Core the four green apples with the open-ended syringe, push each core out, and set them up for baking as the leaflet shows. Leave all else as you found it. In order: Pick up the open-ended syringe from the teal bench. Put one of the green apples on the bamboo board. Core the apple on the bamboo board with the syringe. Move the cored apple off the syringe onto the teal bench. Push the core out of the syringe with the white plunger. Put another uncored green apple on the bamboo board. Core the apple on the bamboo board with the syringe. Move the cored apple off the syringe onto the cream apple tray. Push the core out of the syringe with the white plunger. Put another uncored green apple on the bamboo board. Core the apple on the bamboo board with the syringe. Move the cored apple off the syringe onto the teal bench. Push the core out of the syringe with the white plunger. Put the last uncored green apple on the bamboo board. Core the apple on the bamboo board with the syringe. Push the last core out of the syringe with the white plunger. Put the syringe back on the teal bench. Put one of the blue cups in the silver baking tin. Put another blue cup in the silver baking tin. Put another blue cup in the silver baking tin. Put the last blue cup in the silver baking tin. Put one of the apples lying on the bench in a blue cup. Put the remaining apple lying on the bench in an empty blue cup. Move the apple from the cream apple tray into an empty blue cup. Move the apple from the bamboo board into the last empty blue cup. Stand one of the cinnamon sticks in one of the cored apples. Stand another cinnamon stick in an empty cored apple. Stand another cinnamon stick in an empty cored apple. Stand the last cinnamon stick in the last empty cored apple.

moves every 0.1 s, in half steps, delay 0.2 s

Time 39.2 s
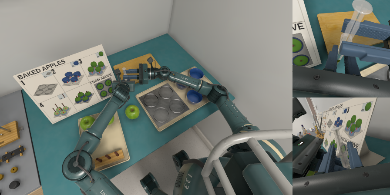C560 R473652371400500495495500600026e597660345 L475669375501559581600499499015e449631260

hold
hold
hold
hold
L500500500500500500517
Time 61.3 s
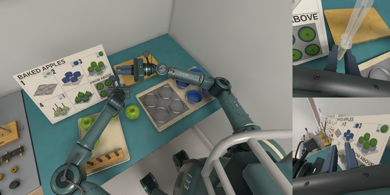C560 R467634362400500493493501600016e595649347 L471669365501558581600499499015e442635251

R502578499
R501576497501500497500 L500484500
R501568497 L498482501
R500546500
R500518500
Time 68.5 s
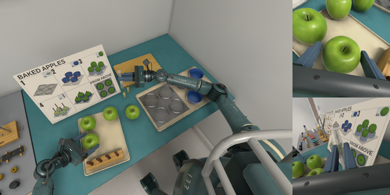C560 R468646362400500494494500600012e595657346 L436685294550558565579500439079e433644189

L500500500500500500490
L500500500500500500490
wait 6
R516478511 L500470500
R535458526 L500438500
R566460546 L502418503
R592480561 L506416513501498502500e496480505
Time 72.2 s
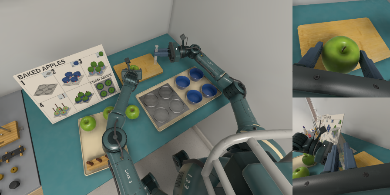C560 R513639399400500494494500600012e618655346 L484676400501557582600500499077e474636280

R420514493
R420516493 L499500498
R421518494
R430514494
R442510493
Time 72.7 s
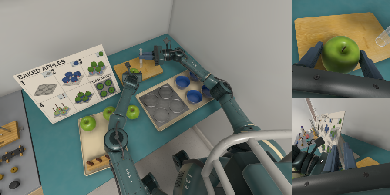C560 R492643397400500493493500600012e600655347 L484682400501557582600500499077e474640281

R467506497
hold
hold
hold
R499520498
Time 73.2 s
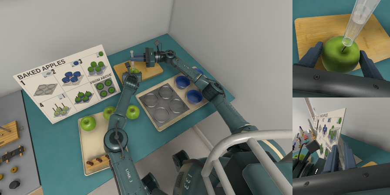C560 R482644396400500494494500600012e589655345 L484682400501557582600500499077e474640281

R499538498497500499500
R499542498 L500502500
R501534497 L500504500
R501534497
R500538500501500497510
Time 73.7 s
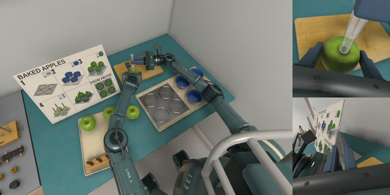C560 R481651396400499494494501600012e589658345 L484682400501557582600500499077e474640281

R500552500500500496503
R498566501
R501576502
R501582502
R499588503
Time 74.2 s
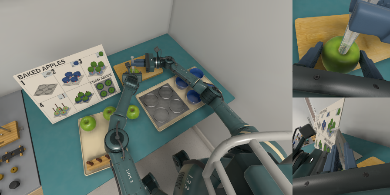C560 R482654395400496494494499600013e588661344 L484682400501557582600500499077e475640281

R499594503
R501596502
R501602502
R500606500
R500608500
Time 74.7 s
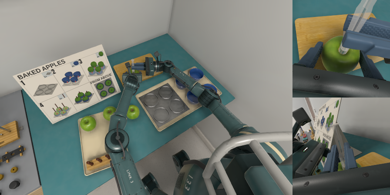C560 R482661395400494494494499600014e586664342 L484682399500557582600501499077e475640281

R500596500
hold
hold
R501548502
R499522503496500486507
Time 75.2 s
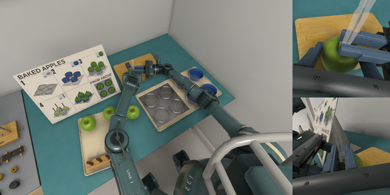C560 R482666395400494494494498600014e583666341 L484682399500557582600501499077e475640281

R498488504
R497454502
R494434501
R497446502
R498472501500500500500
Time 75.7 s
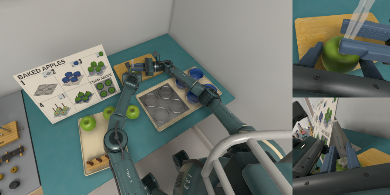C560 R481659395400500494494500600021e587662343 L484682400501557582600500499077e474640281

hold
hold
R498502501500500500479
hold
R500500500
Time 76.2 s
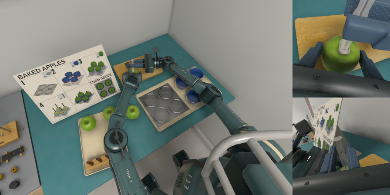C560 R481655395400500494494500600019e587660344 L484682400501557582600500499077e474640281

hold
R500498500 L500506500
R500480500 L500514500
R499460503 L500520500
R498440501 L499522498
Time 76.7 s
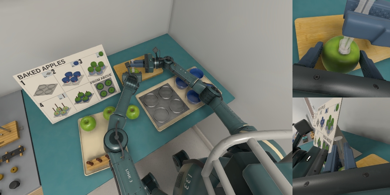C560 R480655395400500494494500600012e587660344 L484682400501557582600500499077e474640281

R499428498e506464510
R499424498 L500532496
R500418500
R500424500
R499422498
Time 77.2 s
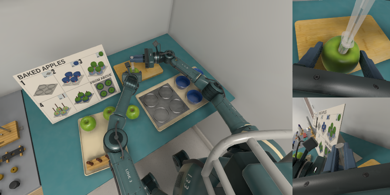C560 R481644396400503494494500600012e588652346 L484681401501555584600500499077e474640281

R499426498 L502528492
R500432500 L501524494493500500500
R500452500500500507500 L501522494
hold
hold
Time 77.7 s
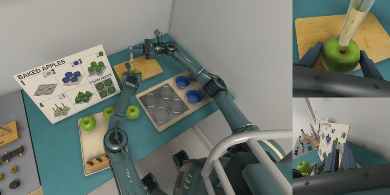C560 R481628395400499494494500600012e588646346 L484682400501556583600500499077e474640281

hold
hold
R514482503500500500500
R528452504
R543426504
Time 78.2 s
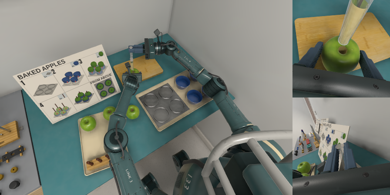C560 R481629395400499494494500600012e587646346 L484682400501557582600500499077e474640281

R545418505 L502502499
R540426504 L502480499
R530446503 L502454499e498470501
R516470499 L498432501e498460497
L500432500502500499500
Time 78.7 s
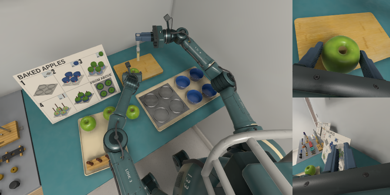C560 R492609396400500494494500600012e595636348 L484678400501557582600500499077e474637281

R500500500 L500434496
L502438485500502500500
L509456454500508500500
L516478422500514500500
L520494396500516500500
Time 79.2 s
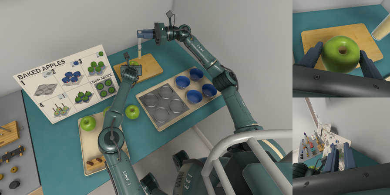C560 R493608396400499494494500600012e596635348 L485663397502557582600499498077e472630279

L525500384500518500500
L526502378499520498500
L528502377497522499500e435480418
L528500377498522501500e444482417
L528502377500520500500e452488419
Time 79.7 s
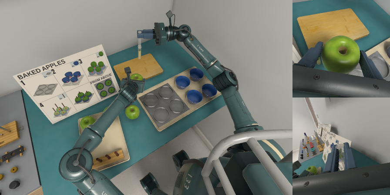C560 R492608396400499494494500600012e596635348 L491662369515557581598499482077e451620260

L527502376499520498500
L527500376499520498500
L527500380498520501500
L525502388498520501500e474502420
L522510409500516500500e481504434
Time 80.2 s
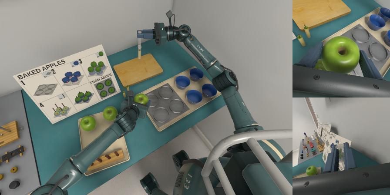C560 R492608396400499494494500600012e596636348 L498662336529557577594499465076e438618237

L516518434500512500500
L509530461499508498500
L504538483
L501542497
L500542500
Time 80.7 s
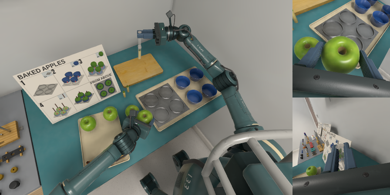C560 R492608396400499494494500600012e596635348 L503666318538557573589499455076e433621223

L500542500
L500542500e498526508
L500542500e497526507
L500542500e496526505
L499542498
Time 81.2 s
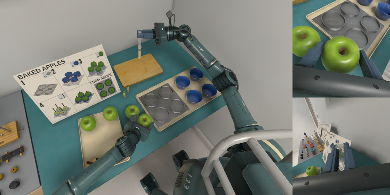C560 R492608396400500494494500600012e596635348 L503678318538557573589499455076e432629224

L500540500
L500526500
hold
hold
hold
